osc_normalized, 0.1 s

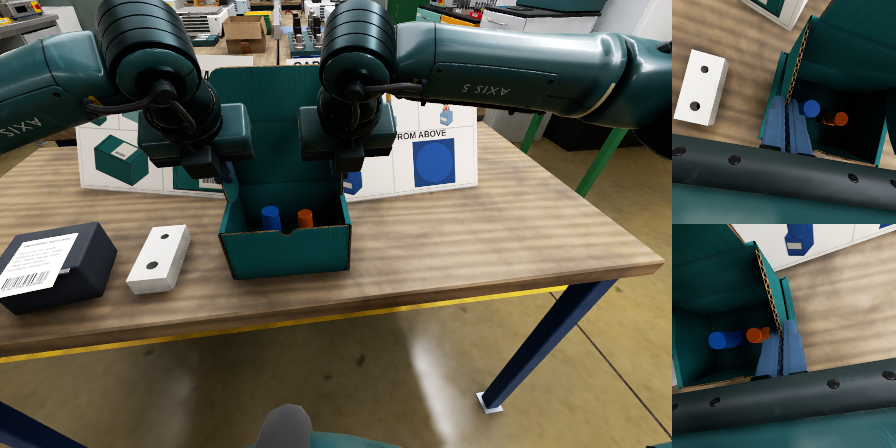R 510 -74 172, 53 -1 -85, -2 -100 0, 2. L 509 96 180, 54 1 -84, 4 -100 1, 2. Base. Camera 113 -12 407, 75 -11 -65, -14 -99 0

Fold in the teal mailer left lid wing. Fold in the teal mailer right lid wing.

[-0.022, 0.000, -0.041, -0.003, -0.094, -0.002, 1.00, -0.021, -0.001, -0.041, 0.014, -0.098, 0.011, 0.99, 0.000, 0.000, 0.000]
